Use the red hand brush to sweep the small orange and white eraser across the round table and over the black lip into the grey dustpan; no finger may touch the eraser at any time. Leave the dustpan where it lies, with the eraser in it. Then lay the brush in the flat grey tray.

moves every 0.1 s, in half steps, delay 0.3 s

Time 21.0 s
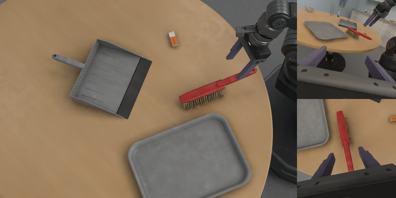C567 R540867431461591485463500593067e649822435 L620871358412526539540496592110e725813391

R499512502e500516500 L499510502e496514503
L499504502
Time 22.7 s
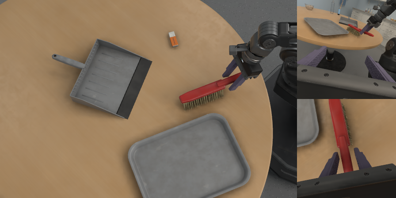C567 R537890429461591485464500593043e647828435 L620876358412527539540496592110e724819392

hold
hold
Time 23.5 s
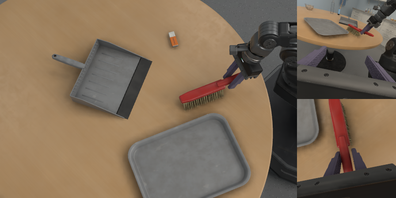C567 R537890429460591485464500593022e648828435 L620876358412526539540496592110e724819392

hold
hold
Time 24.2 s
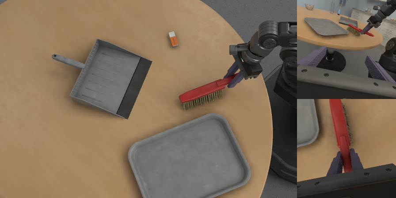C567 R536889431460591486466500594022e647828434 L620876358412526539540496592110e724819392

R489486574499534502500
R487488574501534503500
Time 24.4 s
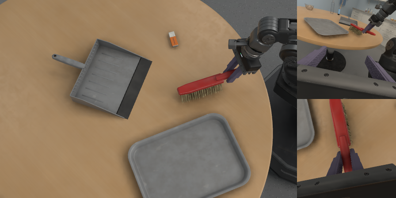C567 R535887437460591489475500597022e646828431 L620876358412526539540496592110e724819392

R486490575502536501500
R488492576502536501500
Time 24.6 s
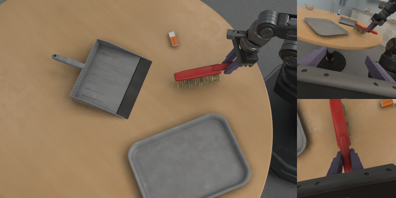C567 R534885445459591494488501599022e644828428 L620876358412526539540496592110e724819392

R488494576502536501500
R488494576501534503500
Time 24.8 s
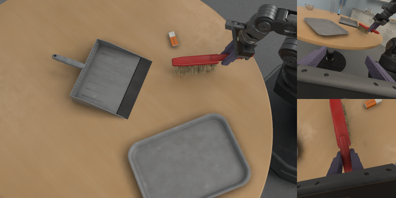C567 R532884453458591500502500600022e640827424 L620876358412526539540496592110e724819392

R489494574501534503500
R489496570501534503500
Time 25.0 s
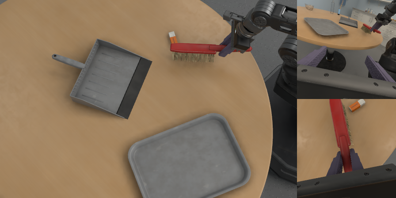C567 R531884461459591506516500599022e635826421 L620876358412526539540496592110e724819392

R490496557502526501500
R493496543502518501500
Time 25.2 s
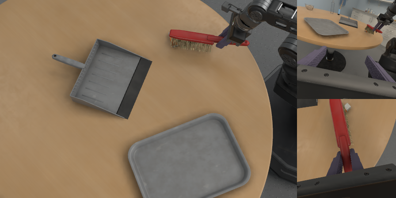C567 R530883469460591512529500596022e630824419 L620876358412526539540496592110e724819392

R496496527501512503500
R498498517501508503500
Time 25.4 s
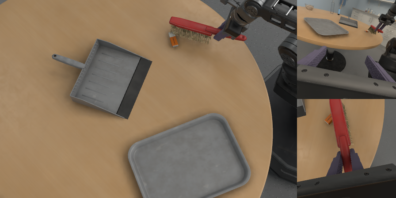C567 R529883476462591516539500592022e624822418 L620876358412527539540496592110e724819392

hold
hold
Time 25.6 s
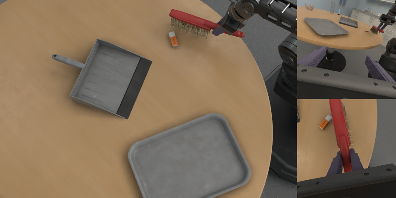C567 R528883479462591518544500590022e622821417 L620876358412527539540496592110e724819392

hold
R499518502502498501500
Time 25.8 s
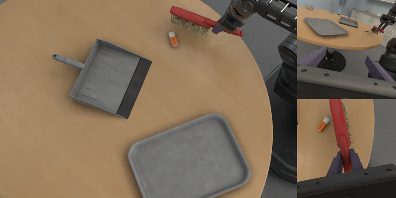C567 R528883480463591519545500589022e621821417 L620876358412527539540496592110e724819392

R496538498501496503500
R486532473499496502500
R476516448500496500500
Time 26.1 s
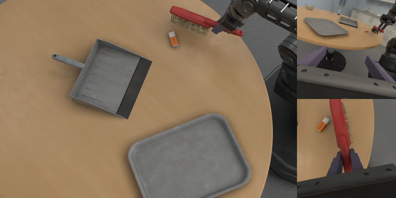C567 R528883480462591519545500589022e621821417 L620876358412527539540496592110e724819392

R473504436502490501500
R477498431499484502500
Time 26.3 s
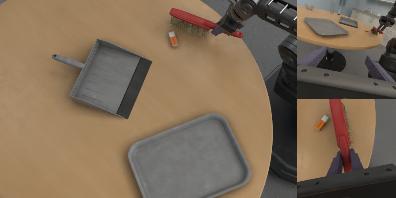C567 R527888479462591518543500590022e622821417 L620876358412527539540496592110e724819392

R483496430499476502500
R485498429499468502500
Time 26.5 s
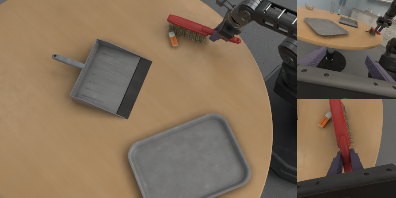C567 R524890472462591518542499591022e622822416 L620876358412527539540496592110e724819392

R485498429499466502500
R485498429499466502500e515496520
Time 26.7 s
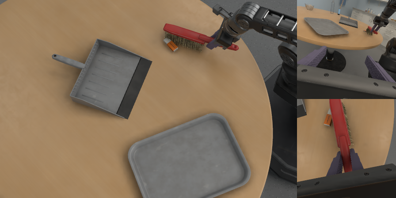C567 R522890464461591515535499594022e625822417 L620876358412527539540496592110e724819392

R485498426499466502500e507502503
R485498426499468502500e498500504
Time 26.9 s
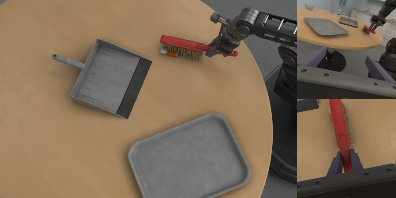C567 R521890456459591510522499597022e628822420 L620876358412527539540496592110e724819392

R484498428499468502500e495492515
R483496430499470502500e493486523
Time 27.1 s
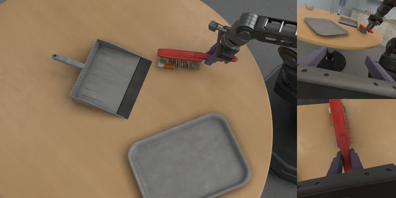C567 R519890448458591505509499600022e628822421 L620876358412527539540496592110e724819392

R487496445499476502500e493486519
R489494464499484502500e494490513
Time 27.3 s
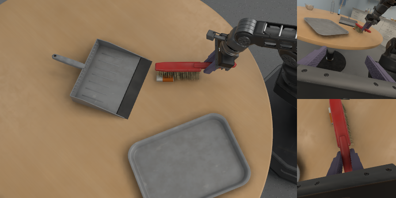C567 R517890440458591499497499600022e628821422 L620876358412527539540496592110e724819392

R493480488497492501500e495494511
R494466499499494502500e496496509
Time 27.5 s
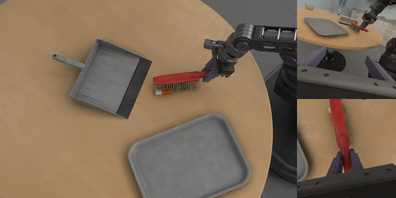C567 R516890432459591495486499599022e627819424 L620876358412527539540496592110e724819392

R489470472499486502500e493492510
R484480437499478502500e484488510
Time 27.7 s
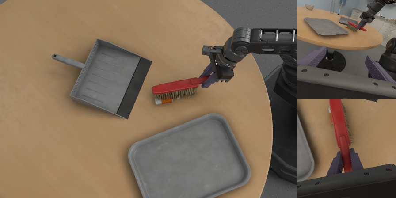C567 R515889429459591493481499598022e626818425 L620876358412527539540496592110e724819392

R484488432499478502500e484488510
R487492445499482502500e484490510
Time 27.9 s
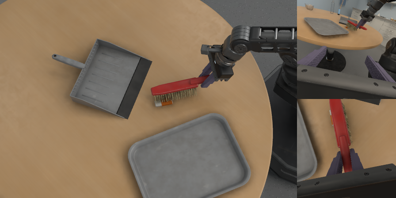C567 R514885428459591491478499597022e625817426 L620876358412527539540496592110e724819392

R490494464498488504500e489494508
R496496480498494504500e496498505
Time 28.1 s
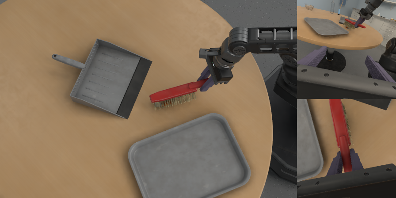C567 R512883420460591488469499595022e623816427 L620876358412527539540496592110e724819392

R499496493e499500502
R500496500497498501500e499500502
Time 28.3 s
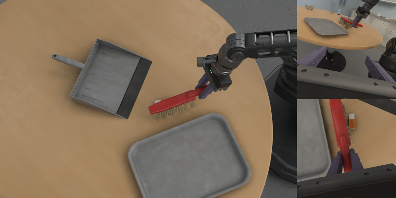C567 R511883414461591485463499593022e621815428 L620876358412527539540496592110e724819392

Re499500502
hold
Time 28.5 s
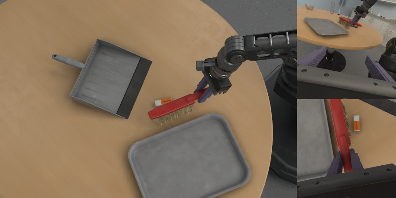C567 R510883412461591484461499592022e621815428 L620876358412527539540496592110e724819392

R499502502
R488518506499496502500
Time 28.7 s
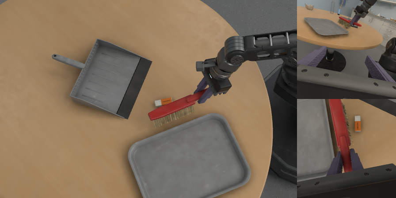C567 R510883412461591483461500592022e621815428 L620876358412527539540496592110e724819392

R476532513499492502500
R467528533499492502500
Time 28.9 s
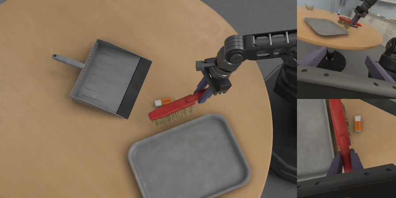C567 R510883412461591483461500592022e621815428 L620876358412527539540496592110e724819392

R463516553499492502500
R465506563499484502500
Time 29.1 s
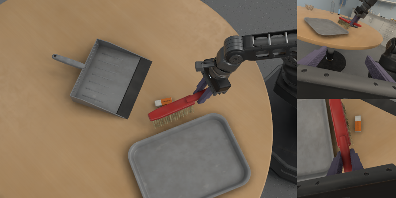C567 R509886413462591482459500591022e617813430 L620876358412526539540496592110e724819392

R469500565501474503500
R466498566501468503500
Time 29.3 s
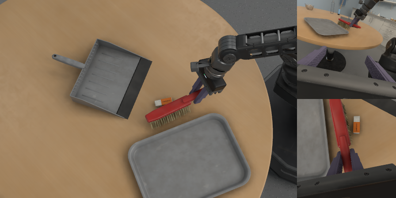C567 R505889417462591481456500590022e612811433 L620876358412527539540496592110e724819392

R465498563499466502500
R460498561499466502500
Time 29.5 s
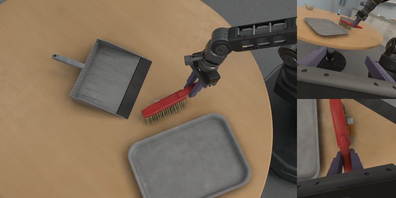C567 R501890424464591478448500586022e606808439 L620876358412526539540496592110e724819392

R455496556501466503500
R451496552501466503500
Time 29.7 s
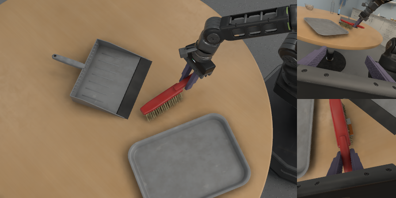C567 R497890431467591473437500578022e599806446 L620876358412526539540496592110e724819392

R446498547499466502500
R439498544499468502500
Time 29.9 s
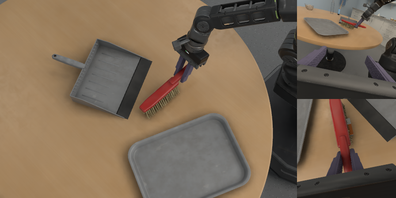C567 R492890438471591469427500569022e591806453 L620876358412526539540496592110e724819392

R432496540499472502500
R423492536499484502500
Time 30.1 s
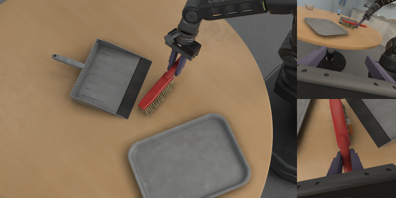C567 R486889443476591466418500558022e582807459 L620876358412526539540496592110e724819392

R413488534498496504500
R416488531
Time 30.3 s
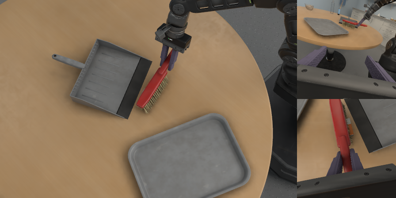C567 R479889448481591463412500547022e572810465 L619876358412527539540496592110e724819392

R425490526
R440494522
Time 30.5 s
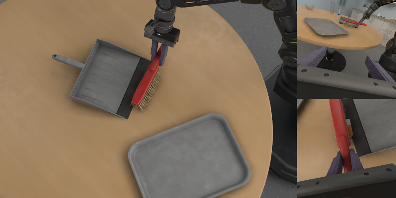C567 R470889452483591462409501542022e563815470 L619876358412527539540496592110e724819392

R458494513e461534521
R491480500
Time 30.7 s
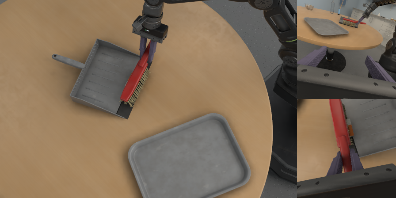C567 R461888455482591462409500542022e555820474 L619876358412527539540496592110e724819392

R523464489
R543454481
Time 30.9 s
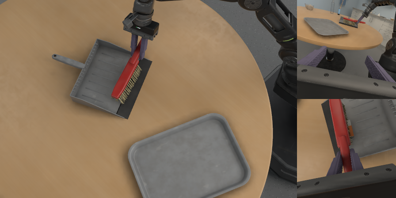C567 R455888457482591462410500543022e550824476 L619876358412527539540496592110e724819392

R544456481498500499500
R535466483
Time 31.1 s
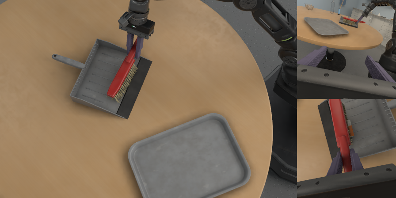C567 R455886457482591462410500543022e553822475 L619876358412527539540496592110e724819392

R522478491
R511488496
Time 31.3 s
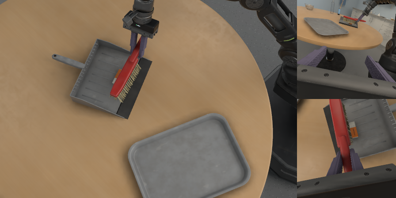C567 R460881455481591462410499543022e558818473 L619876358412527539540496592110e724819392

hold
hold
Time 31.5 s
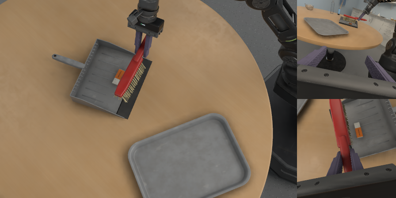C567 R463878453482591462410500543022e560817471 L619876358412527539540496592110e724819392

hold
hold
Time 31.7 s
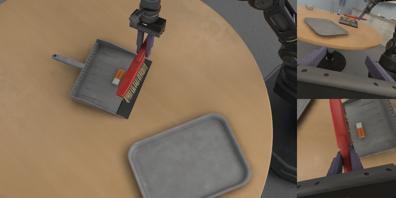C567 R464877453482591462410500543022e560817471 L619876358412527539540496592110e724819392

R503494499
hold
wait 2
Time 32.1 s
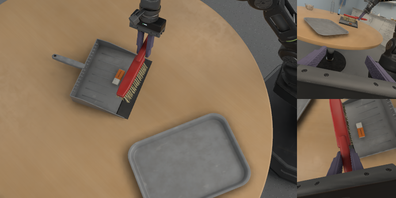C567 R464877453482591462410500543022e560817471 L619876358412527539540496592110e724819392

R514498480497502501500
R528498456497504501500
R538496434499504502500
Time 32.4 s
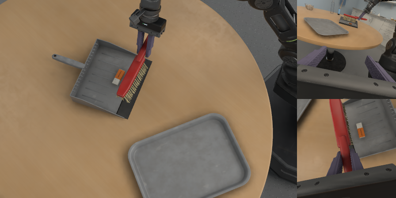C567 R464877453482591462410500543022e560816471 L619876358412527539540496592110e724819392

R546498418500506500500
R552500410500506500500
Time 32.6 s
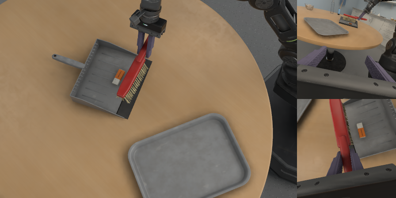C567 R466878450481590462410500544022e564814469 L619876358412527539540496592110e724819392

R555500409497506501500
R555500409497506501500
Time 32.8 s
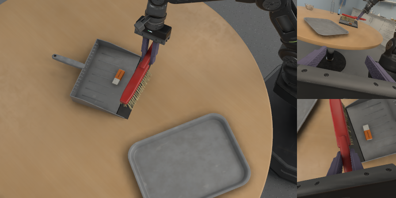C567 R470878441480591462411500546022e569811465 L619876358412527539540496592110e724819392

R554500411498508499500e546486469
R552500410498508499500
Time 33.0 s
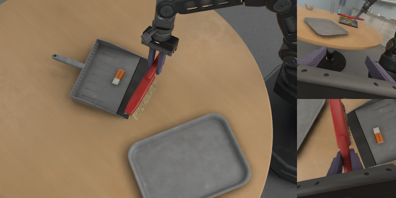C567 R476878431479591463413500549022e576809462 L619876358412527539540496592110e724819392

R552500410497506501500
R553500408497506501500
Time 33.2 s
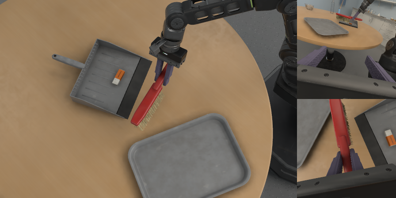C567 R482879421478591464414500551022e581807459 L619876358412527539540496592110e724819392

R553500408497506501500
R553500408498506499500
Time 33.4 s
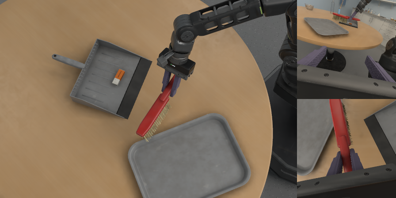C567 R488879411477591465416500554022e586806456 L619876358412527539540496592110e724819392

R554500411498506499500
R549500417499506502500e523502471
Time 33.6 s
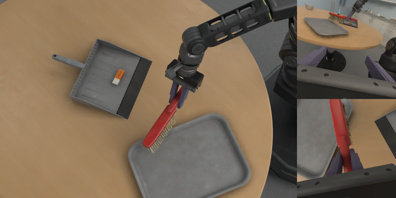C567 R494879401476591465418500557022e589806454 L619876358412527539540496592110e724819392

R543500425497506501500e522502468
R530498446497504501500
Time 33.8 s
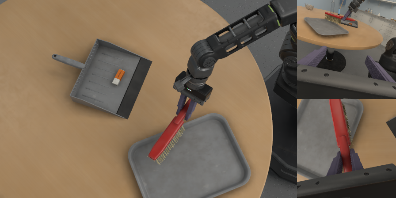C567 R500880390476591466419500559022e591806452 L619876358412527539540496592110e724819392

R520498467
R511498487497500501500e509502486
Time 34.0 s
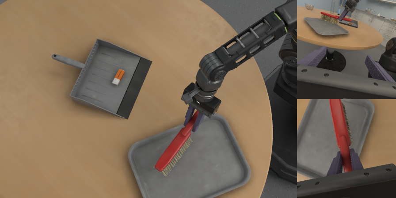C567 R505880381474591467421500561022e594806448 L620876358412527539540496592110e723819392

R504496497e507502490
Re501500498
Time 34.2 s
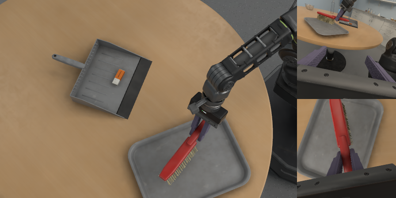C567 R508881376474591467421500562022e595806446 L620876358412527539540496592110e724819392

hold
hold
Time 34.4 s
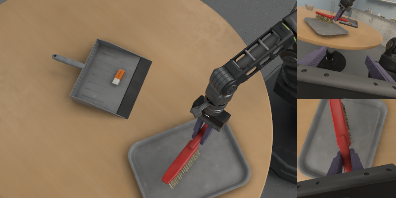C567 R509881375474591467421500562022e596806445 L620876358412527539540496592110e724819392

hold
hold
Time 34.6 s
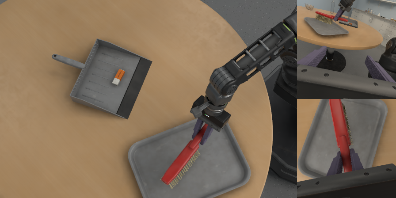C567 R509881375474591467421500562022e596806445 L620876358412527539540496592110e724819392

R498498504
hold
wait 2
